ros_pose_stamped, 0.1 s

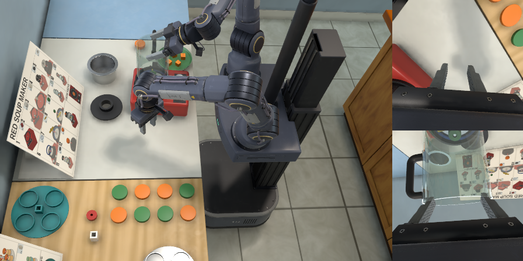R 444 -50 1175, 80 -15 -58, 15 99 -6, 90. L 461 180 1013, 0 0 -100, 71 71 0, 38. Base. Camera 442 945 2168, -11 -54 -83, -99 6 9
right_pose: {position: {x: 0.4440, y: -0.0501, z: 1.1748}, orientation: {x: 0.054, y: 0.886, z: -0.059, w: 0.457}}
right_gripper: {position: 0.0901}
left_pose: {position: {x: 0.4610, y: 0.1795, z: 1.0130}, orientation: {x: 0.384, y: 0.923, z: 0.000, w: 0.001}}
left_gripper: {position: 0.0384}
base: {forward: 0.0000, left: 0.0000, turn_left: 0.000}

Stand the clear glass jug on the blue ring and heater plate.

right_pose: {position: {x: 0.4446, y: -0.0462, z: 1.1561}, orientation: {x: 0.044, y: 0.885, z: -0.079, w: 0.456}}
right_gripper: {position: 0.0960}
left_pose: {position: {x: 0.4613, y: 0.1800, z: 1.0128}, orientation: {x: 0.385, y: 0.923, z: -0.001, w: 0.000}}
